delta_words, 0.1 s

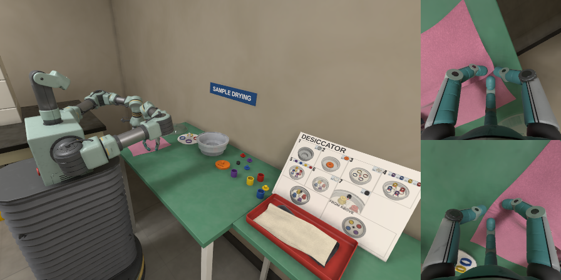R -320 599 1103, 9 99 -11, -66 14 74, 31, tips 0 -18 146, 31 13 146, -17 10 146. L -474 601 1276, -9 99 11, -65 -14 74, 12, tips 0 14 143, 14 -8 143, -10 -6 142. Base. Camera 616, 1 44 90, 100 -3 0

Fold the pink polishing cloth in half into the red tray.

R right 4 down 2 away 6 tipright 1 close 8t500505499i493500499m506497498 L right 5 down 1 away 2 tipaway 0 open 2t500504504i504497504m494497505 B500500500
